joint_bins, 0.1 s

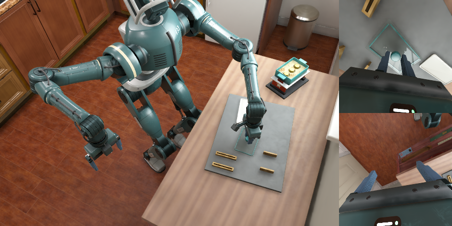R joints 44 115 -44 113 107 -86 5, 278 -509 229, 0 0 -100, 0 100 0, 110. L joints 81 3 -97 49 88 -78 98, 575 29 42, 0 0 -100, -78 62 -1, 31. Torso joints 335. Base. Camera 894 -685 1221, -47 39 -79, 71 70 -8

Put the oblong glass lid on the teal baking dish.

128 128 128 128 128 128 128 255 128 128 128 128 128 128 128 45 128 128 128 128
